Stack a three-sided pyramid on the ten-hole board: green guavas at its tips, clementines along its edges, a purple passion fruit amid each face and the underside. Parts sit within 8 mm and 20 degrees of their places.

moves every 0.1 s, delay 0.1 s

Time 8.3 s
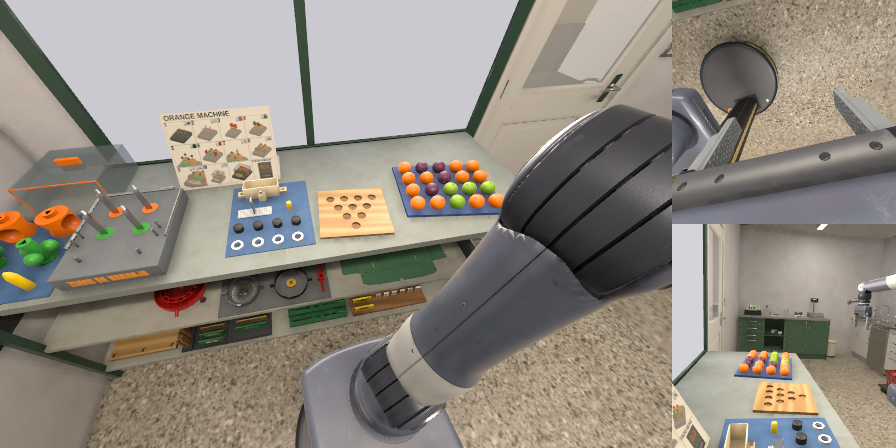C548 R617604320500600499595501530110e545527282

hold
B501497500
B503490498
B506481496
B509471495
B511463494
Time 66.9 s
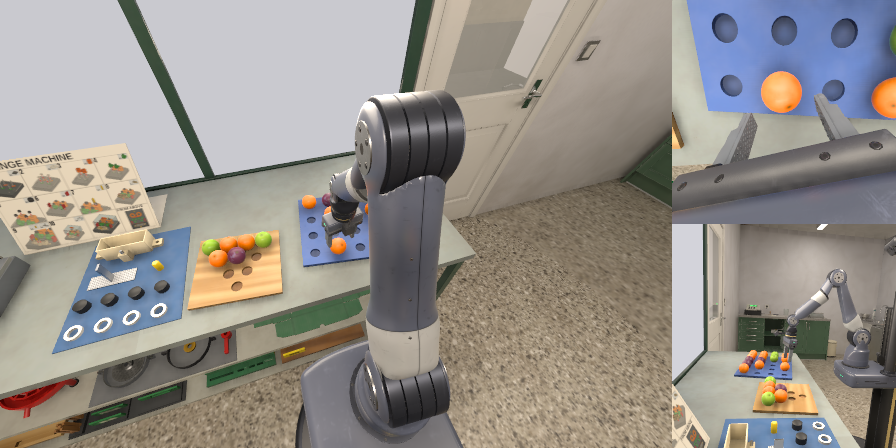C548 R504656373496600507588500548070e519535313

R499511501
R498519501
R498527501
R498525502501500500496
R499518501
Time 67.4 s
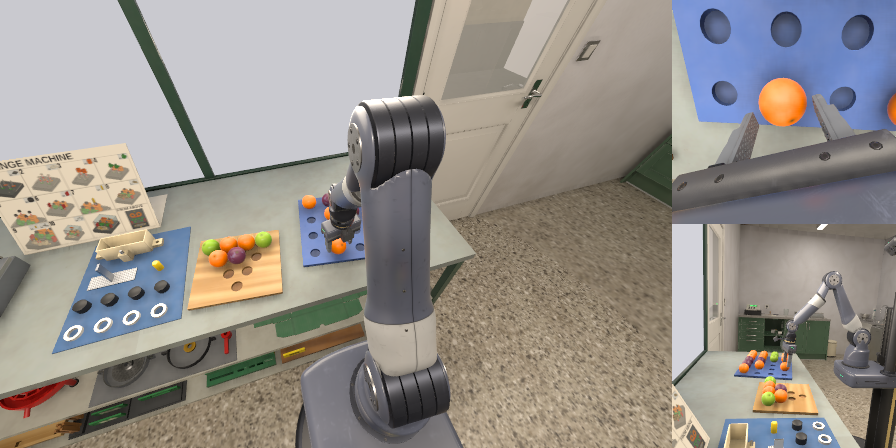C548 R503666374496600507588500548062e517539319

R500509500500500500496
hold
R501500499500500500496
hold
R500500499501500500496
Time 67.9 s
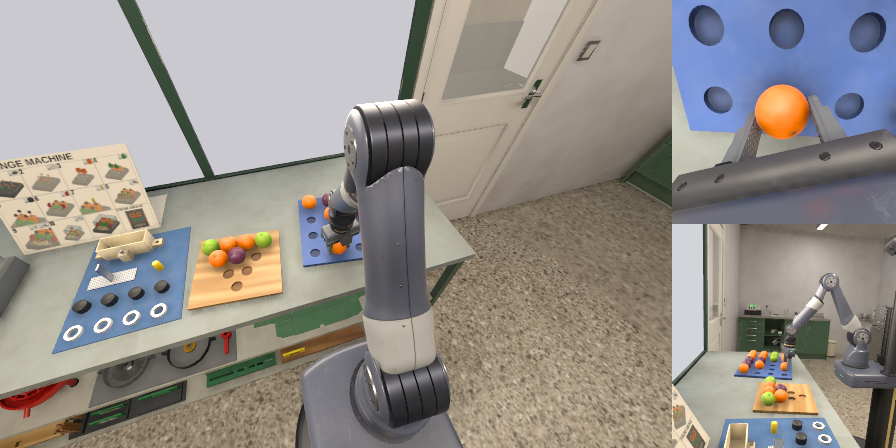C548 R503670374496600507588500548056e516541323

hold
R501499499500500500496
R501499500
R500499500500500501506
hold
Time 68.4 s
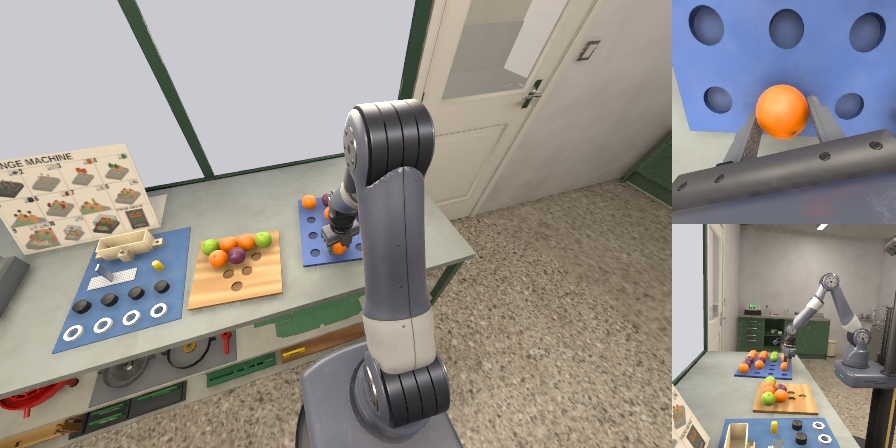C548 R503670374496600508588500548054e516541323

hold
R501492499
R500482499
R493470499
R482463498499499499500
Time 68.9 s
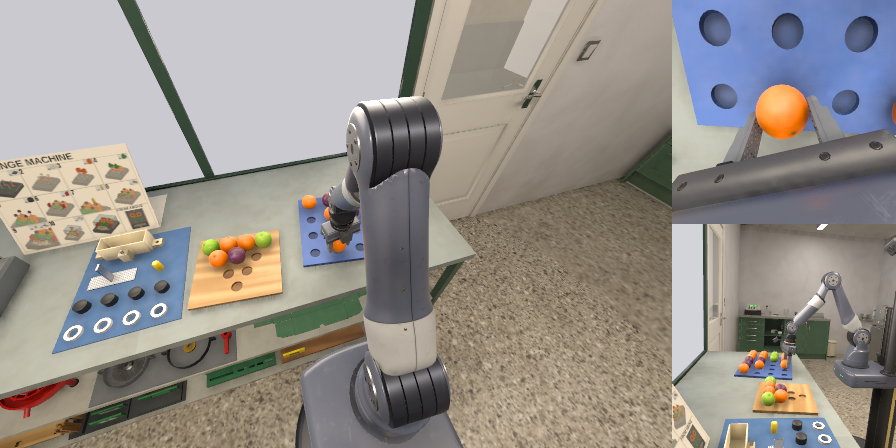C548 R502664374495600508588500548053e517539320

R467468496498497499500
R454478495498495499500
R448488494498495499500
R445494493498495499500
R445498494498495500500
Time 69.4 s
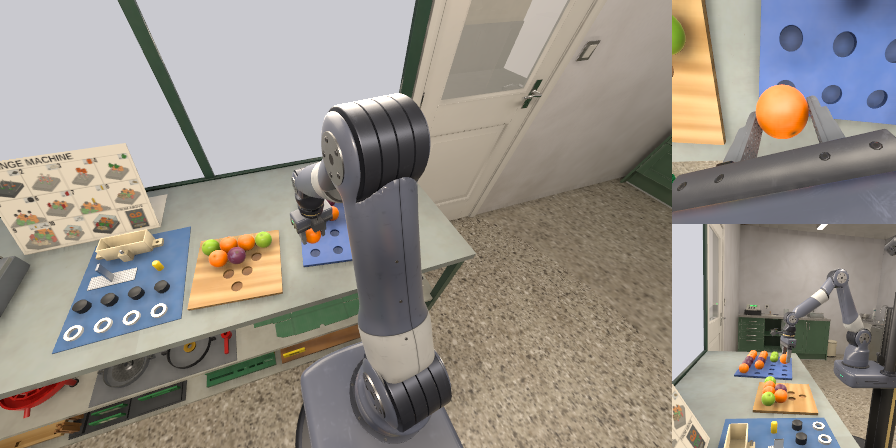C548 R480652372498600505584499554053e510536312

R446498494498495500500
R446499493498495499500
R445500493499495499500
R448501494499495500500
R453502495498495500500
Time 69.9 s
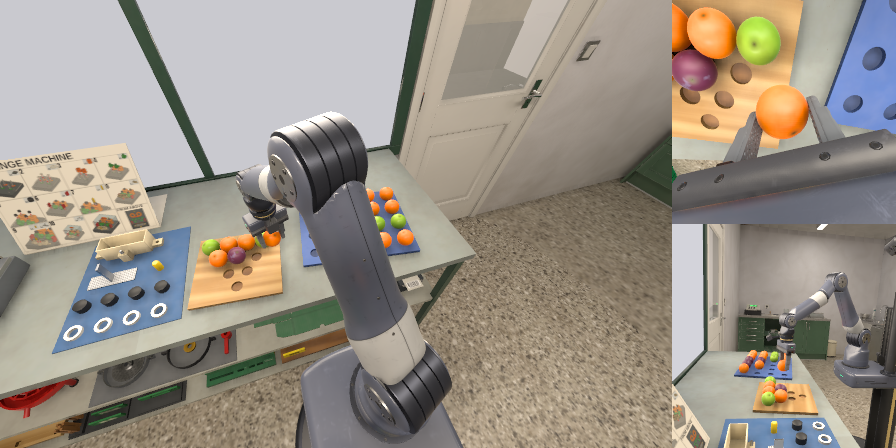C548 R450652369500600502579499562053e495542314

R465504496
R481506497499498500500
R493503498
hold
R502499500
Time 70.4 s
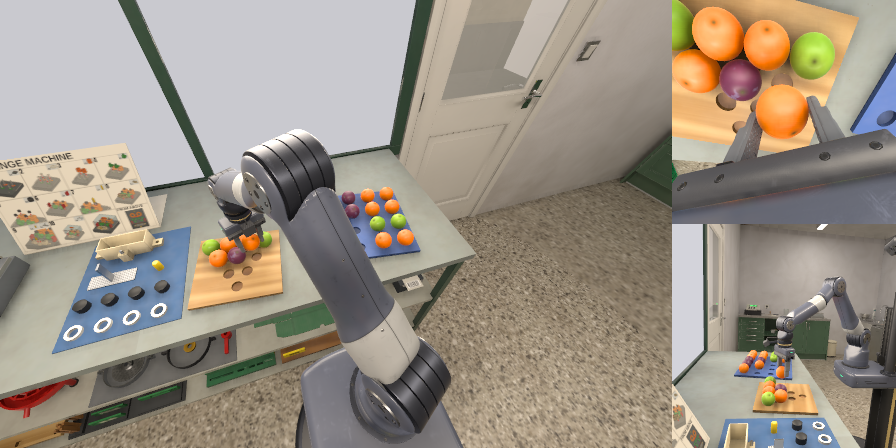C548 R436654367501600499576500565053e485549316

hold
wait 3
R502498500
hold
R502499499
hold
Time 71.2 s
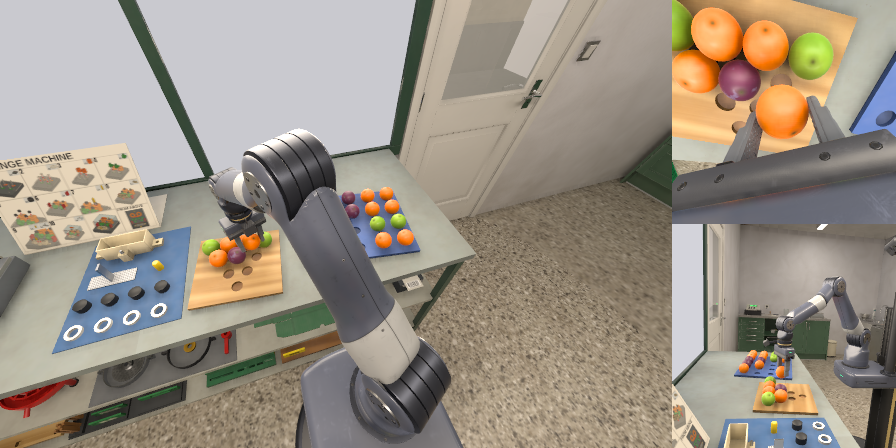C548 R436654368500600499576500565053e486549317

hold
R501507499501500500500
R501516498
R501524498
R501526499500500501500
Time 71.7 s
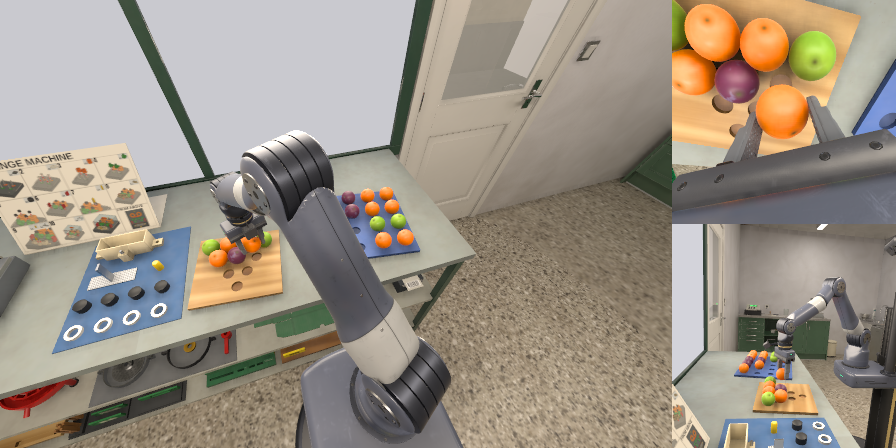C548 R436658367501600500576499565053e484550317

R501522499
R501515499
R501508499
R501504499501500500510
R501501500501500500508
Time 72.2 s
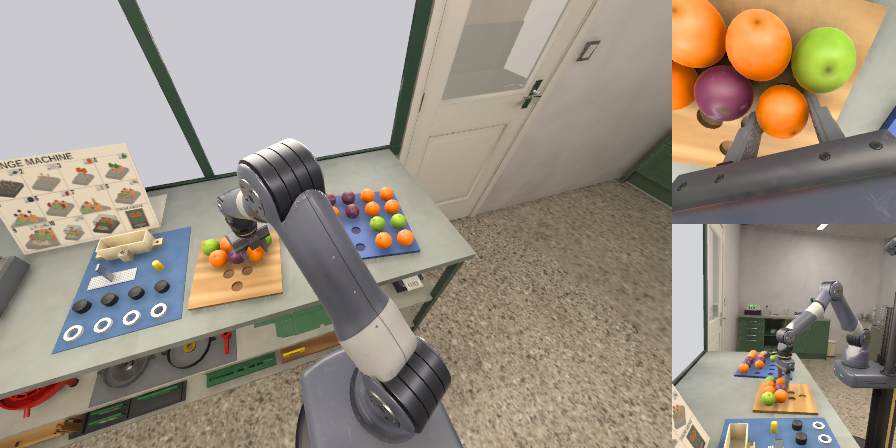C548 R436668367500600500576500565053e481554320

hold
hold
hold
hold
R501492499
R502484500
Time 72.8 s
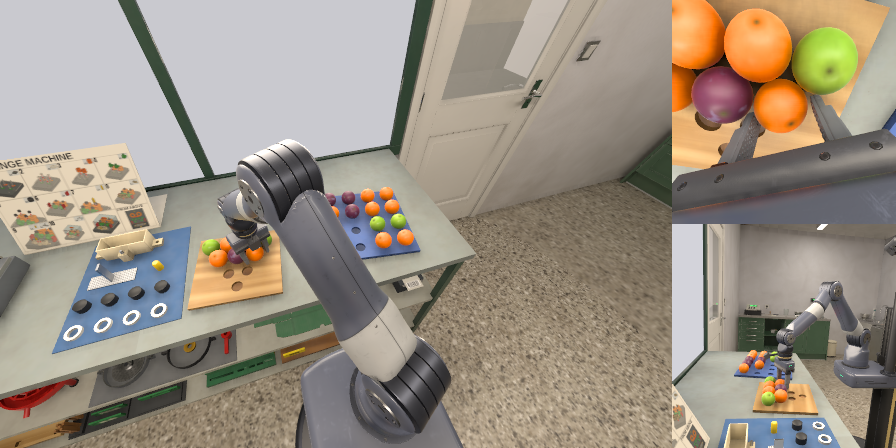C548 R436669367500600501576499565061e481555320

R505475505
R509469512500499501509
R517472525
R524481536501499501500
R527490542501498501500
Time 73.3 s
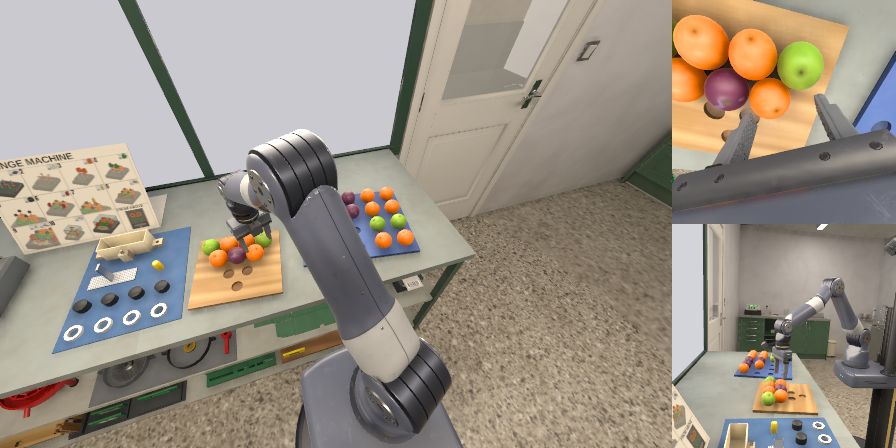C548 R440656373499600501575500566070e487550320

R529494544501498501500
R529497544502498501500
R529498543502498501500
R529498543502498501500
R529499544
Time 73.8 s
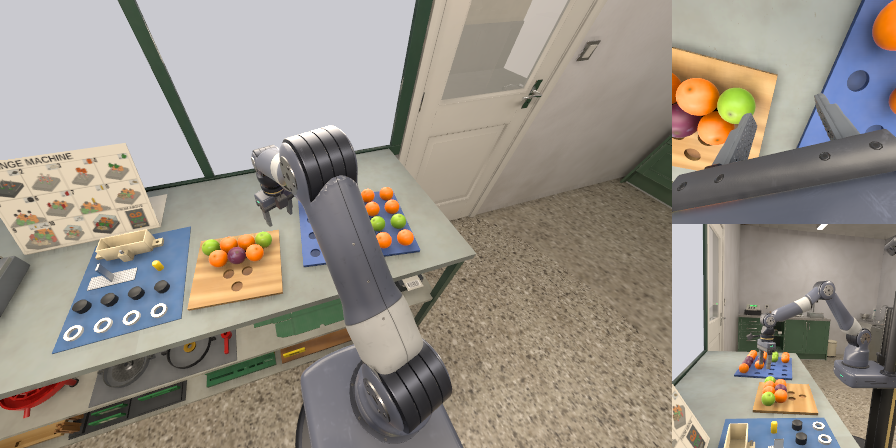C548 R455653397497600503573500569070e494554330

R528499544501499501500
R528500543502498501500
R526501540502498501500
R524503536501499501500
R518505526501499501500
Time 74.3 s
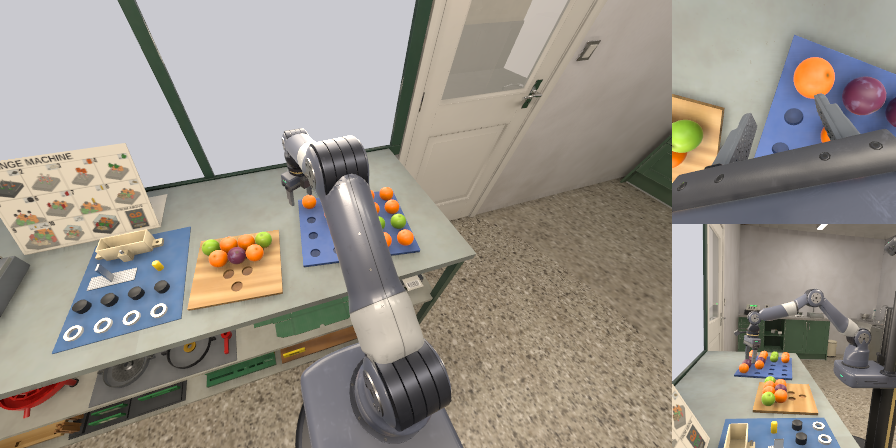C548 R470653420495600505570500571070e501565343

R510505514
R504503505
R501501501
hold
R501499499
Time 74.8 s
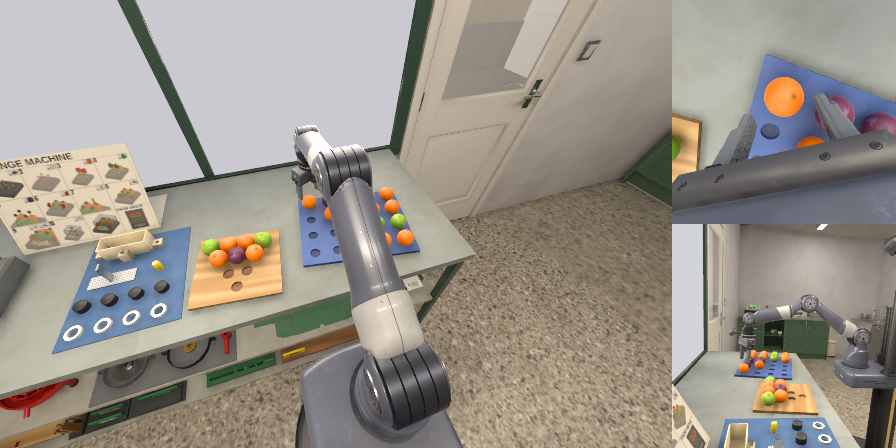C548 R475656428494600505570500572070e503572348

hold
hold
R500499499
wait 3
R500507499501500500496
R500517498
R499525499
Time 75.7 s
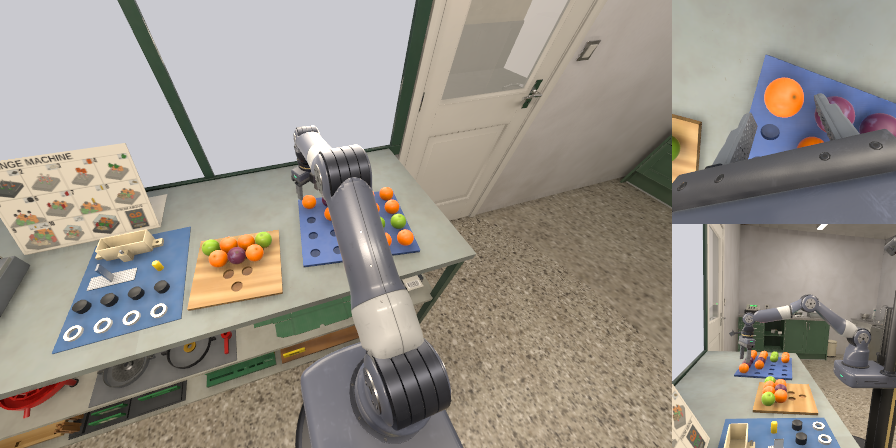C548 R475657428494600506570500572066e503572348

R499528501500500501496
R499523501
R500513500501500500496
R500505499
R500501499500500500496
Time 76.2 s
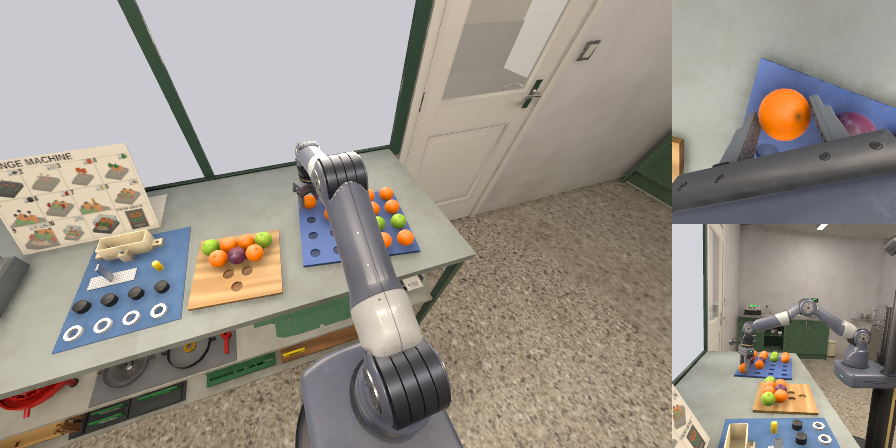C548 R474669429494600506570500572058e502577350

hold
R500500499500500500496
hold
R501499499500500500496
hold
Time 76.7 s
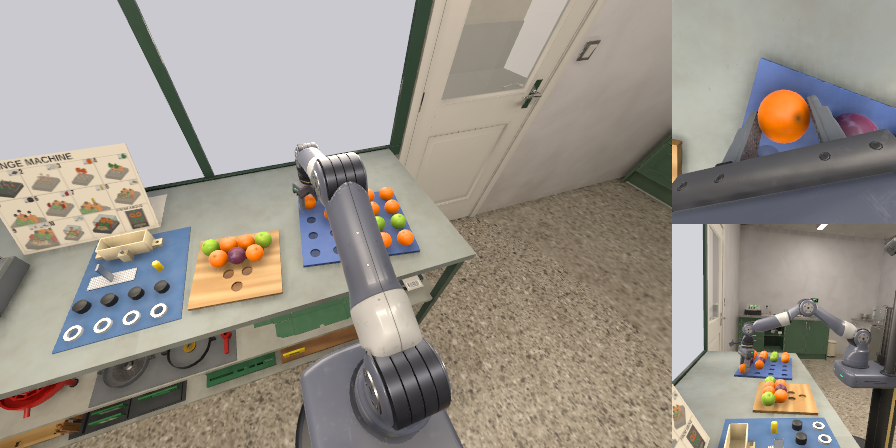C548 R474670429494600506570500572054e502578351

R501499499500500500506
R500498499
R500492500
R500484499
R498472494
R493464488500501500500
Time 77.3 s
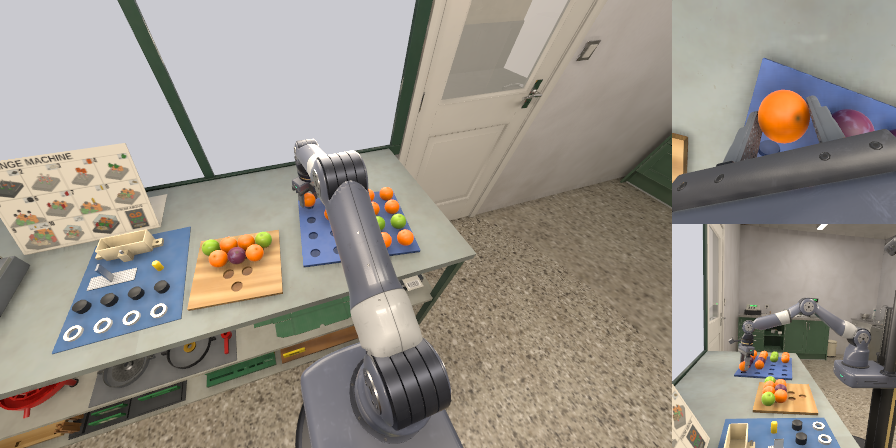C548 R474665428494600506570500572053e502576350

R484467477500504500500
R476476465500506500500
R470485459500506500500
R469492458499506501500
R469497457499507501500
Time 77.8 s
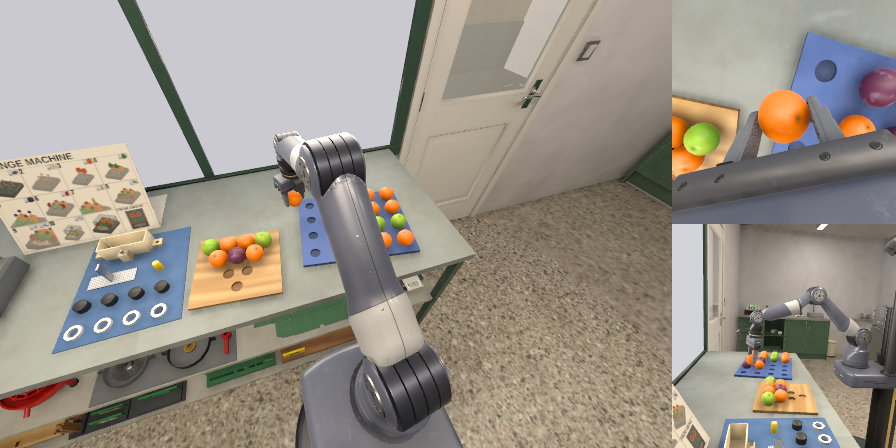C548 R462652412495600507576499566053e498561339

R470498456500507500500
R470498457500506500500
R469498457499506501500
R469498457499507501500
R470498457500507500500
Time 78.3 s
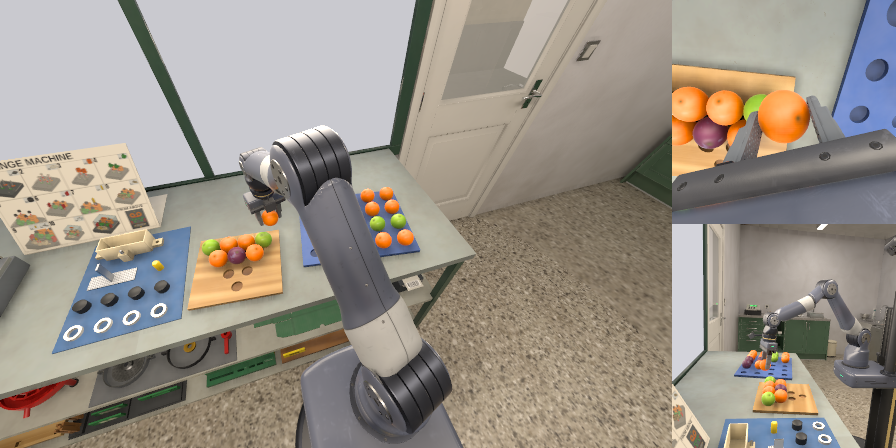C548 R444652389495600507583500555053e491552326

R470498457500506500500
R470498457499506500500
R470499458499506501500
R470500458500506501500
R471501459500506500500
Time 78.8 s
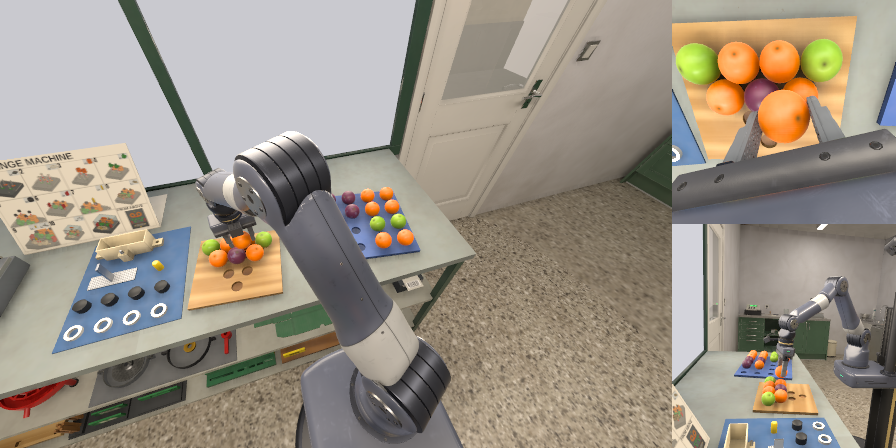C548 R427651366496600508590500544053e484548314

R475502464499506500500
R482504474499504501500
R491505485500502501500
R497504493500501500500
hold
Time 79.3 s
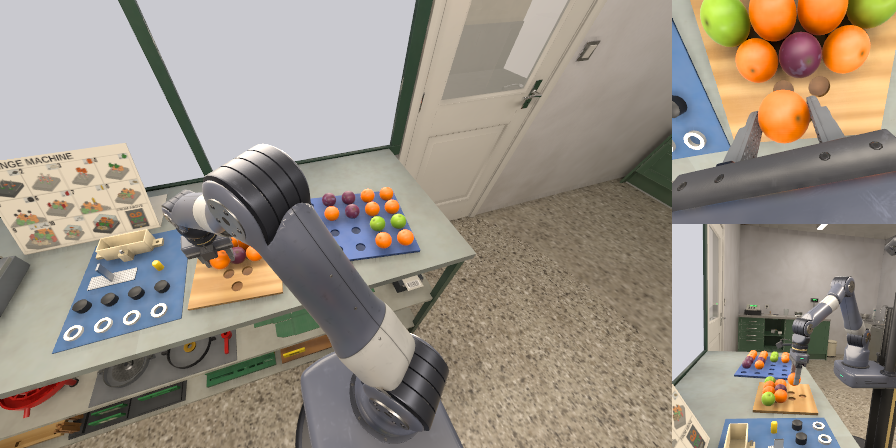C548 R417654352497600508593500537053e478549307

hold
R501498500
R501500500
R500507501
R500516502500501500500
R500524502
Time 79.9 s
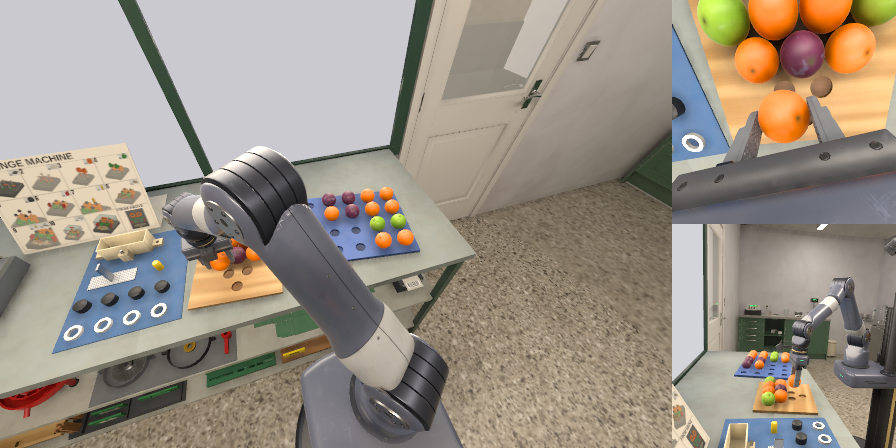C548 R416656352497600508593500537053e477550307

R500527501
R501523500
R501515500
R501507500
R501503499500500501513
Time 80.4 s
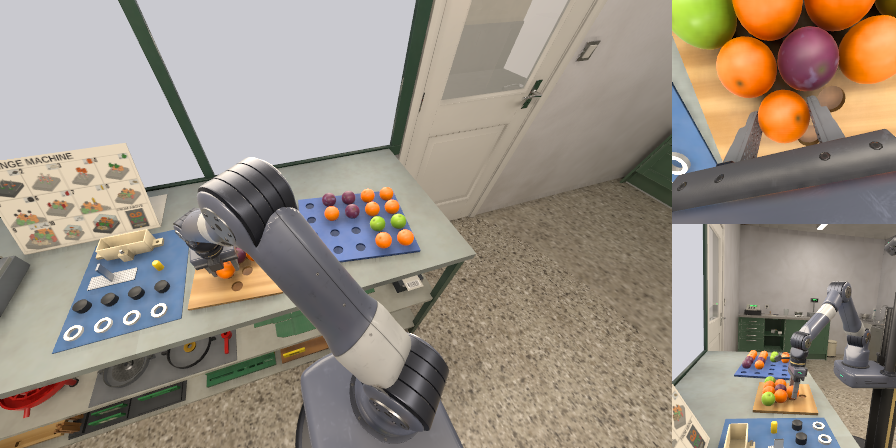C548 R416668353497600508593500536053e472556311

R501501499
hold
hold
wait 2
R502492499
R503483499
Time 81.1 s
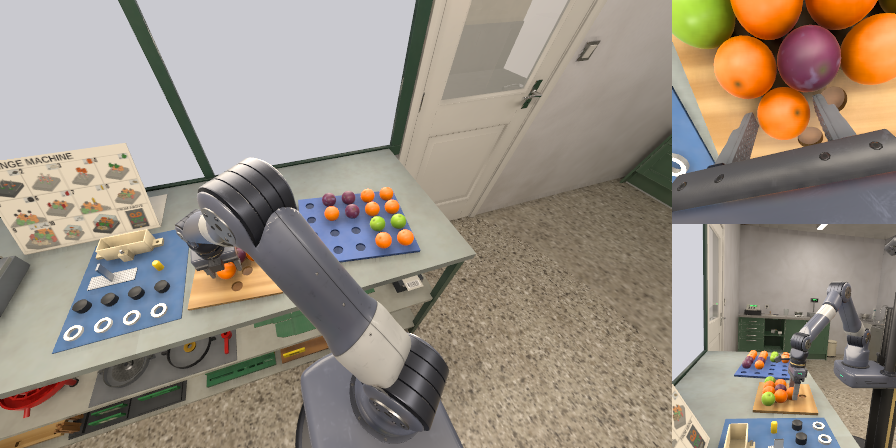C548 R416669352496600508593501536066e472556311

R509473503500499500500
R517467509500497500504
R530472518500494500500
R540482526500492499500
R544491531500492500500
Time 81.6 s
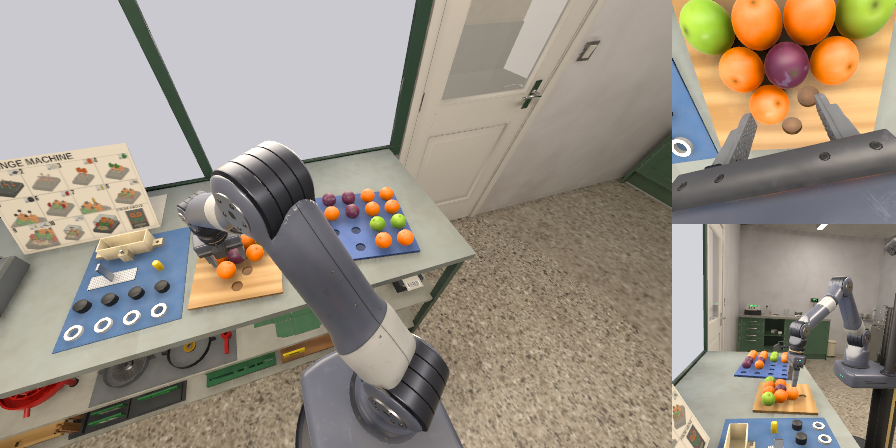C548 R423656357496600508591501541070e480548310

R544496531501492500500
R545497532501491499500
R545498532500491499500
R545499532500492500500
R545498532500492500500
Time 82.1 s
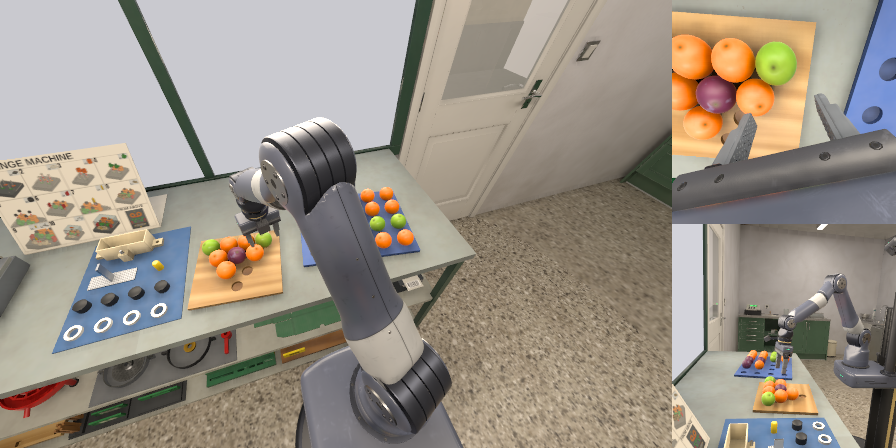C548 R447653374495600507583500555070e493545316

R545498532501491499500
R545499532501491499500
R545499532500491500500
R544498532500491500500
R544499531501491499500
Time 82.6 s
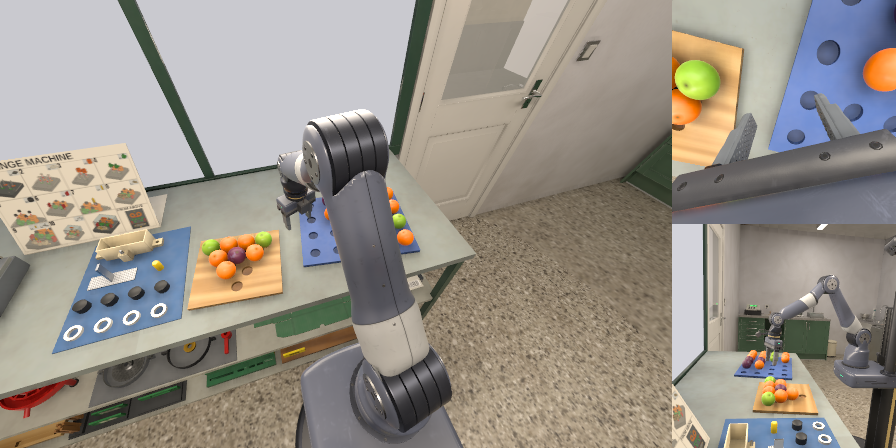C548 R472653392494600506573501569070e504546325

R544500531501492499500
R542501530500492500500
R539503528500492500500
R528505520501494499500
R516505511501497499500
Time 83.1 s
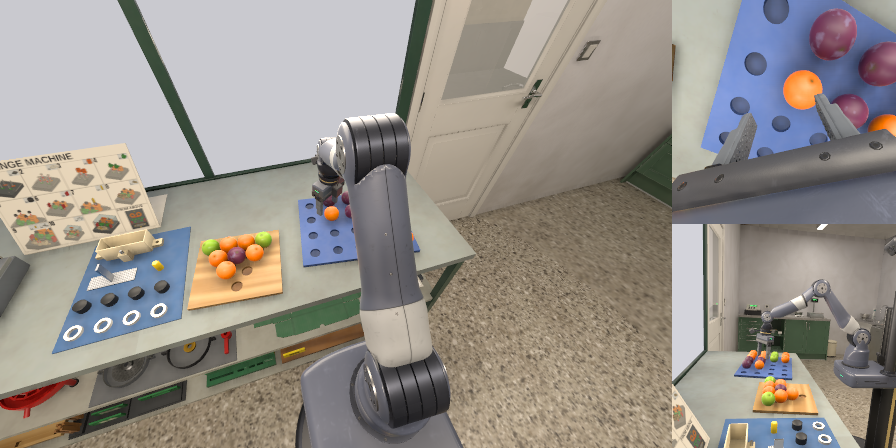C548 R495654409493600505561501579070e514551335

R507503504
hold
hold
hold
R498507498500500501496
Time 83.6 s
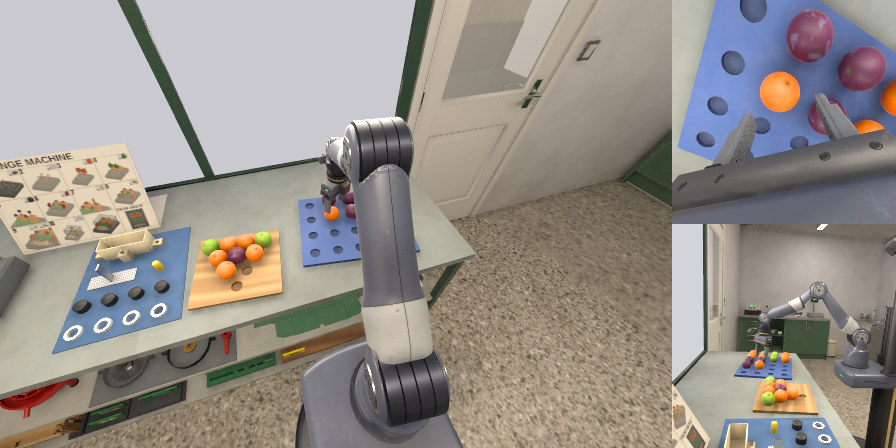C548 R499656412494600505559500581070e516553337

R497517498
R497526499
R497529500500499500496
R498524500
R499513500501500500496
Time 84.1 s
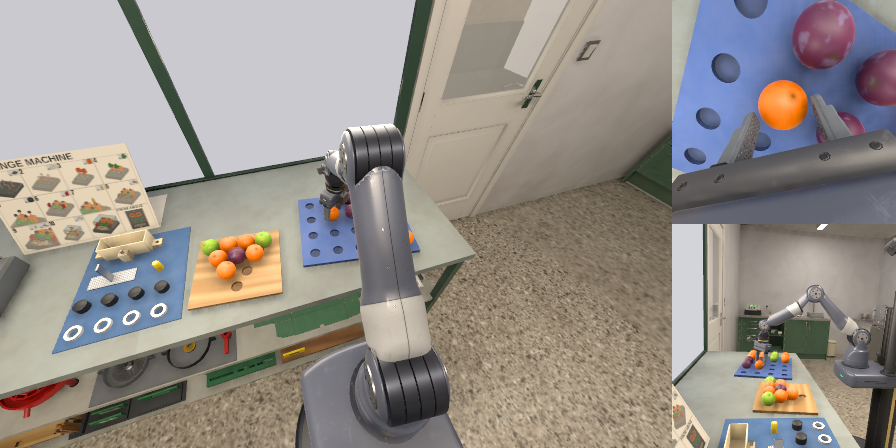C548 R497668412493600505558500582062e515558341

R500505499
R501501499500500500496
hold
R500500499500500500496
hold
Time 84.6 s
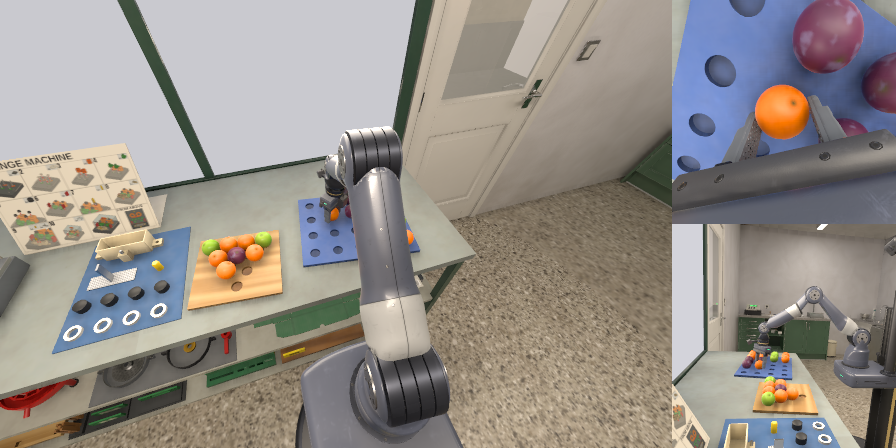C548 R497670412493600505558500582055e514560343

R500499499500500500496
hold
R501499499500500500506
R501498499
R501492499
R500483499
R495471495500501500500
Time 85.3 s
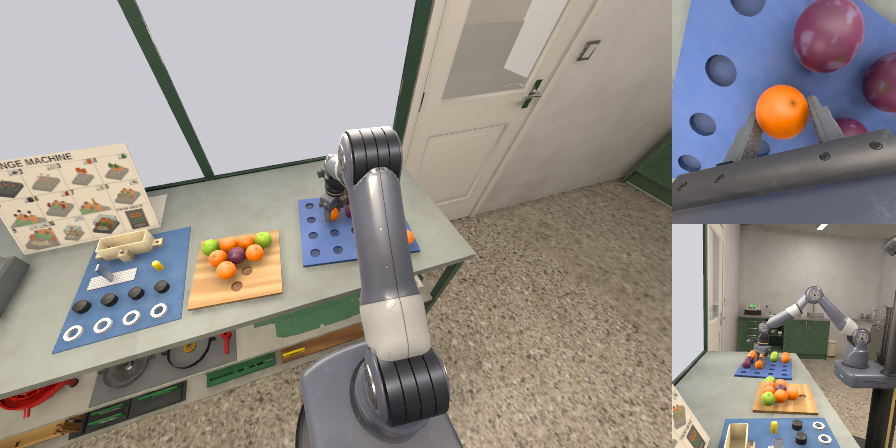C548 R497669412493600505558500582053e514559342

R489463488
R478466478499502499500
R468476470498503498500
R461487465497503498500
R461493464497503498500
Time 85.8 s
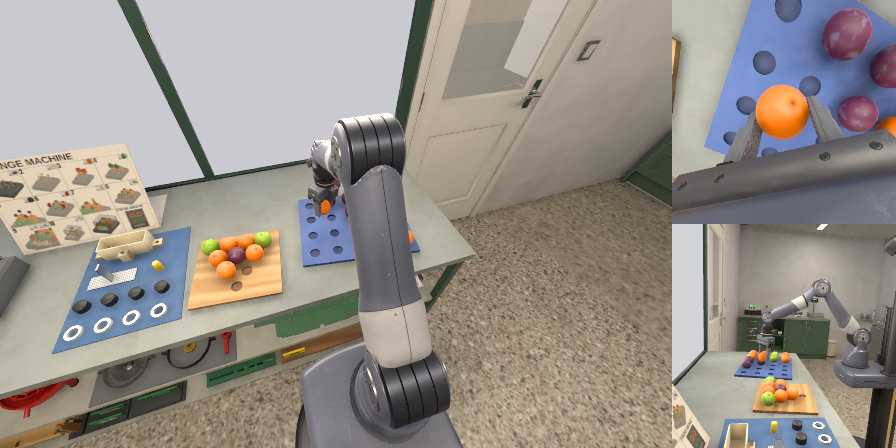C548 R488654404495600504561500580053e511550332

R461496463498503498500
R460497463498503498500
R460498463497503498500
R461498463497504498500
R461498464498504498500
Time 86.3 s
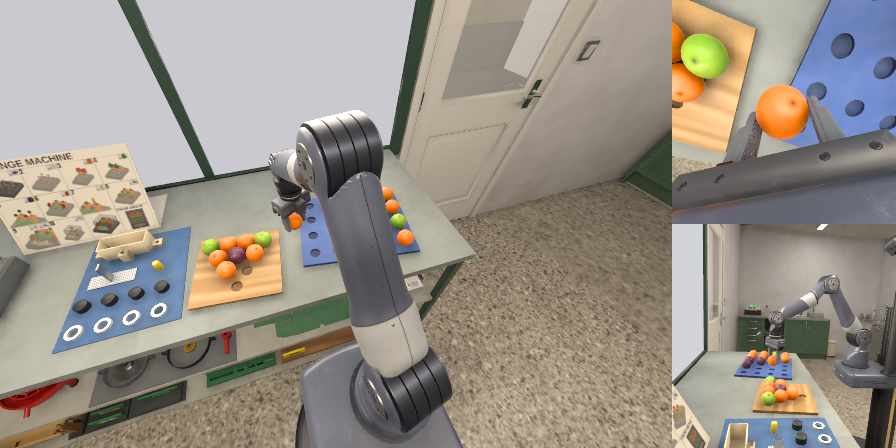C548 R466652384500600500565500576053e500545322

R461498464498503498500
R461498463497503498500
R461499463497503498500
R463500466498503498500
R467502469498503499500
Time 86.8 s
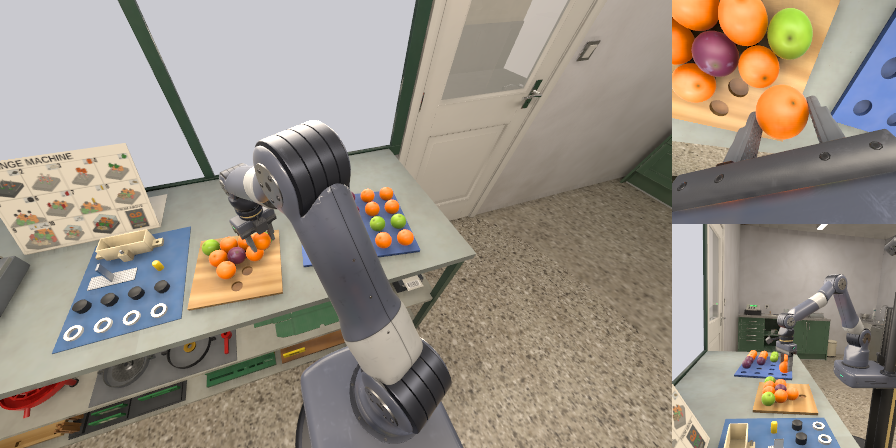C548 R443651364505600495570500571053e489546315

R476505477498502499500
R487505487
R495503494499501500500
hold
hold
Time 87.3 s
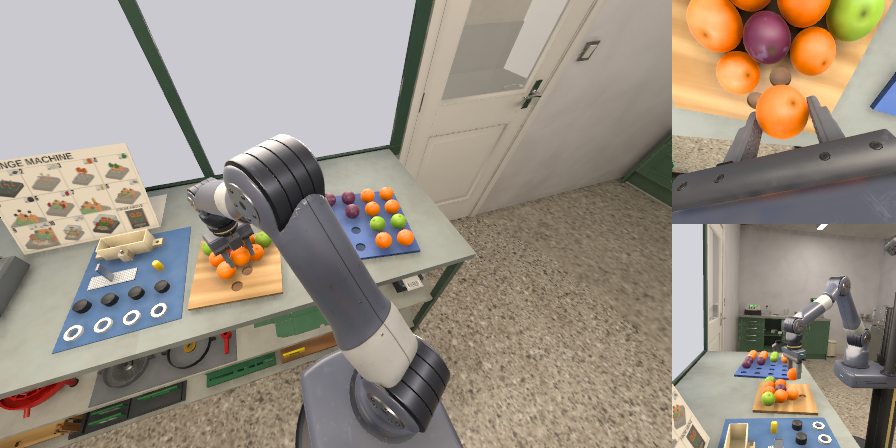C548 R432653353507599493573500569053e482548312

hold
R501499500
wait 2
R502499501
hold
R501499500
hold
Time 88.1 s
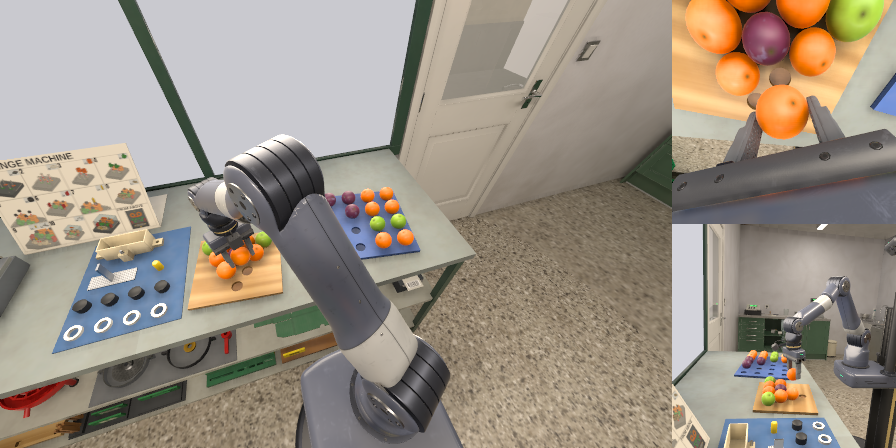C548 R432653354507599492573500569053e482548312

hold
R502507499
R502517498
R501524498
R501527499500499500500
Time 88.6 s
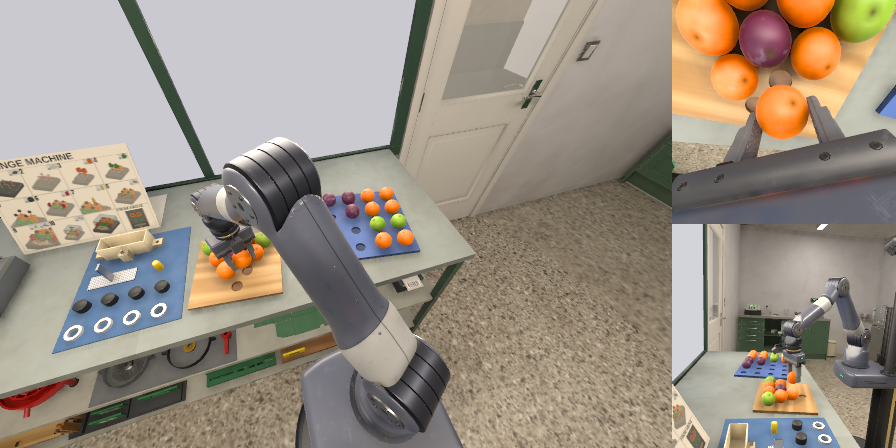C548 R432659353507599492573500569053e481550313

R501523500
R501515500
R501508499
R501503499500500500510
R501500500501500500508
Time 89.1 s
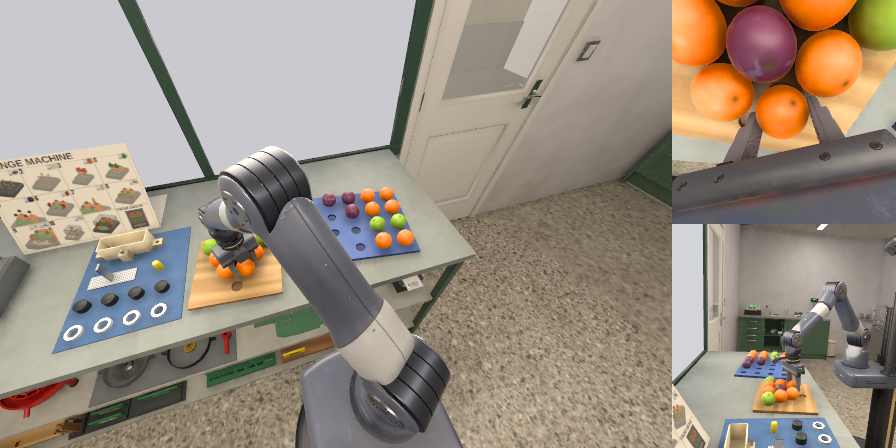C548 R432668353507599492572500569053e477555316

hold
hold
hold
hold
R501493500
R501485501
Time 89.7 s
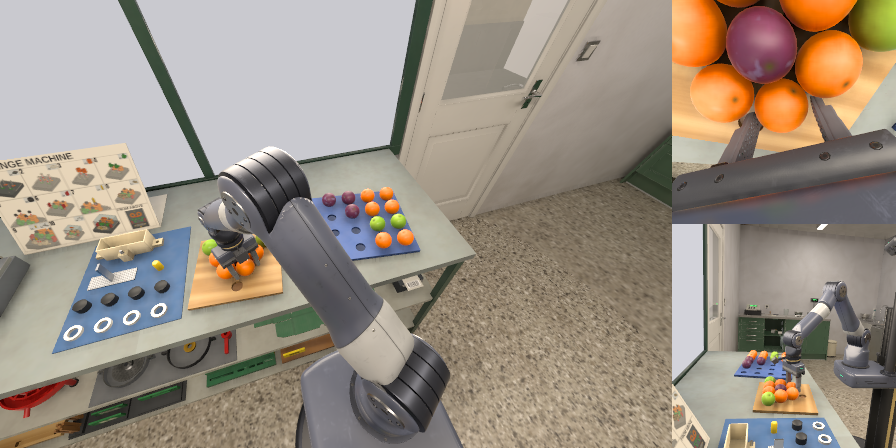C548 R432668353507599493572500569061e477555316

R505475504
R513469507500500501509
R527472513
R540481517501500501500
R546490519502499502500
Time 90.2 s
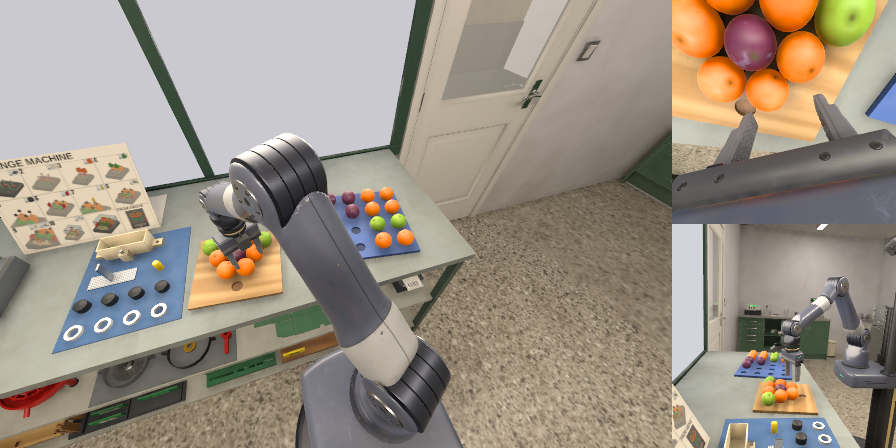C548 R438656357506600493572500569070e484548314

R548495520502499502500
R549498520502500501500
R549499520502500501500
R548499520502499501500
R549500520502499501500
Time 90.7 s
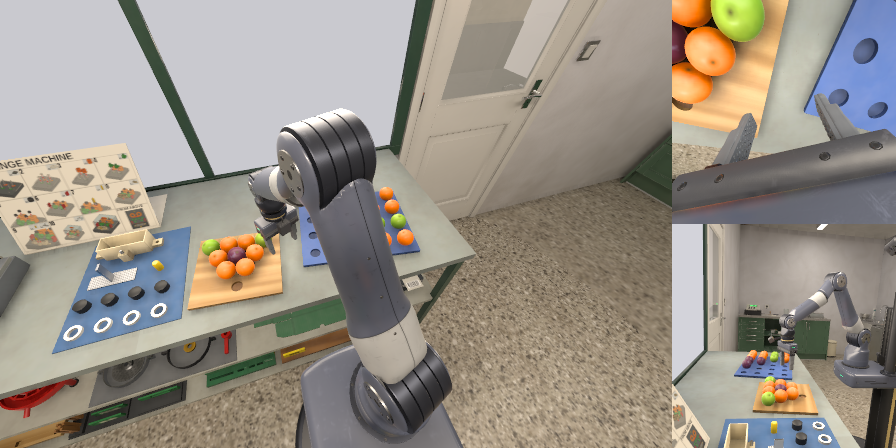C548 R463654368503600497572500570070e499541315

R549500519502500502500
R548499519502500502500
R547499520
R548500520502499501500
R549500520502499501500
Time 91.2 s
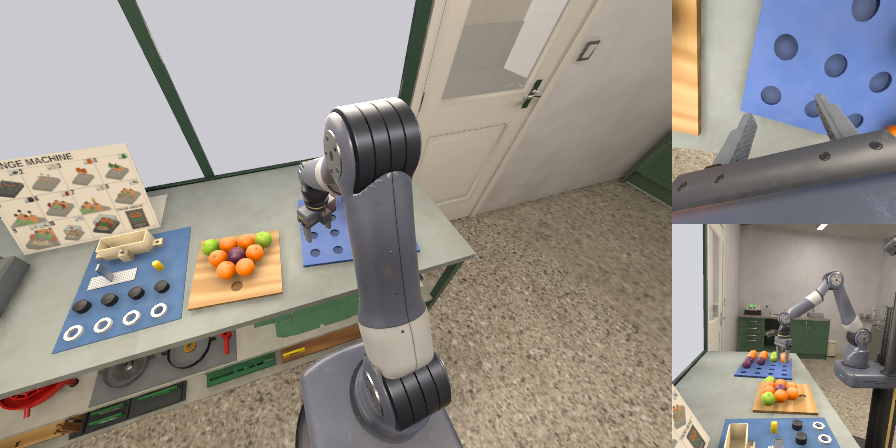C548 R489653379499600499571501571070e511540319

R549499519502500501500
R548499519502500501500
R548499520502499501500
R548500520502499501500
R547501519502500501500
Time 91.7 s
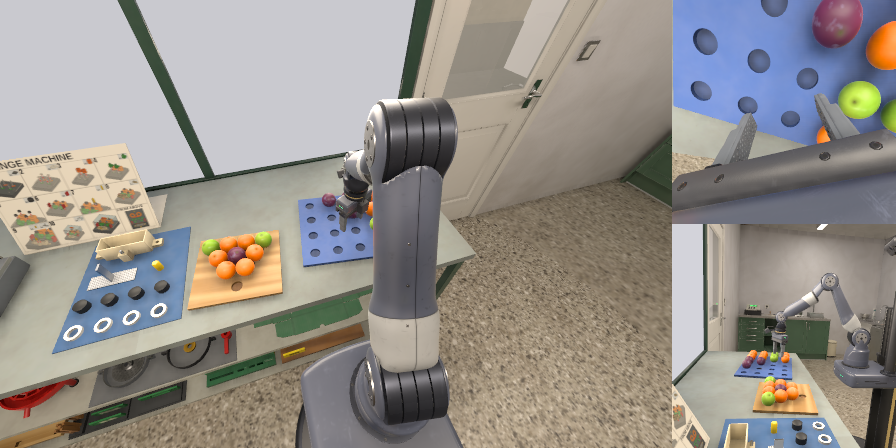C548 R516653390496600503570501572070e524541323

R545502518502500501500
R540504516502500501500
R529506512501500501500
R516506506
R506503502501500500500
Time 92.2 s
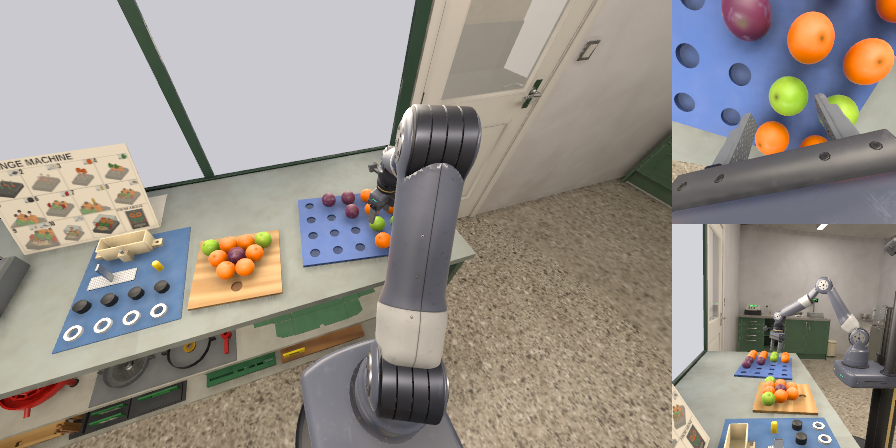C548 R538656399493600505569501572070e534545329

hold
hold
hold
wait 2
R499499499
hold
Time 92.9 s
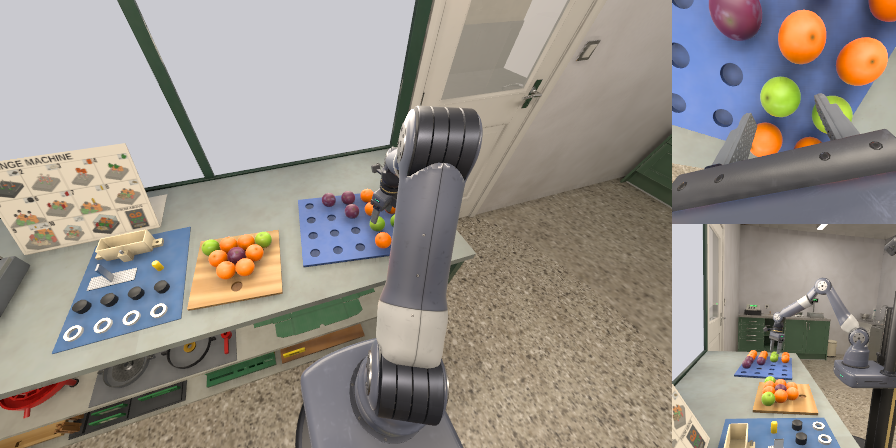C548 R539657400493600506569500572070e535546330

hold
R500500499
hold
R499504499500500500496
R498511499
R497519499500499500500
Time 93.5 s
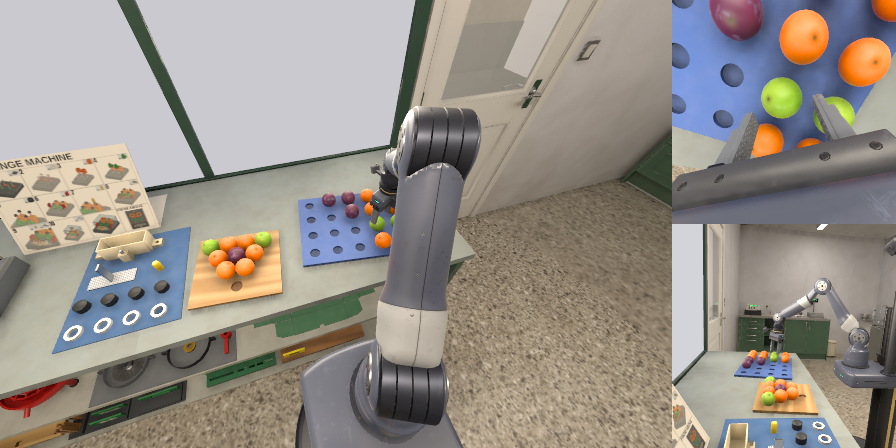C548 R539658400493600506569500572066e535546330

R497526500
R497525500500500500496
R498517500
R500509499500500500496
hold
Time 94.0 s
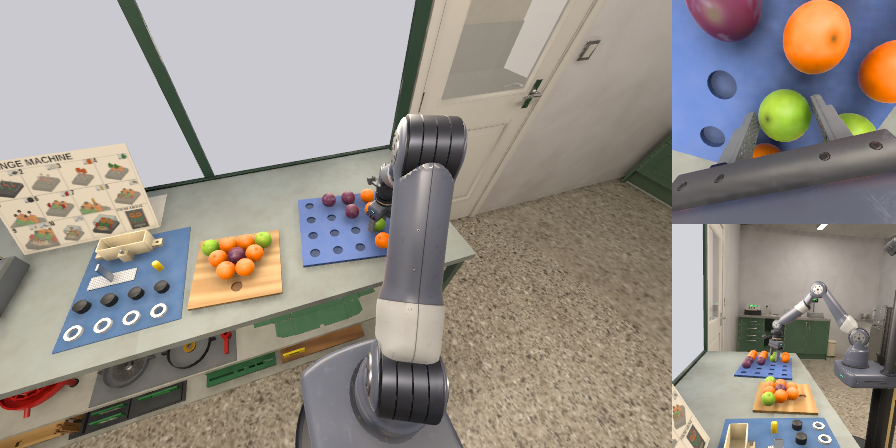C548 R537669400493600506569501572059e535551336

R500500499500500500496
hold
R500500499500500500496
hold
R500499500501500500496
